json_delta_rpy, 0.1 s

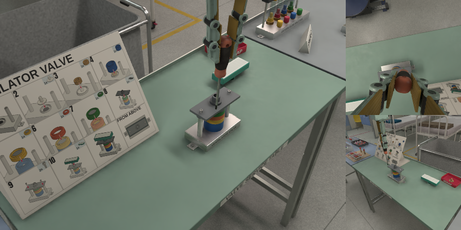R 802 478 309, 0 0 -100, 33 94 0, 31. Camera 379 1066 736, 53 -54 -66, -71 -70 0

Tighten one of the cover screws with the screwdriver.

{"arm": {"position": {"x": 7.2, "y": 2.7, "z": -0.5}, "rotation": {"roll": -0.1, "pitch": 0.2, "yaw": 7.9}, "grip": 0.00}}
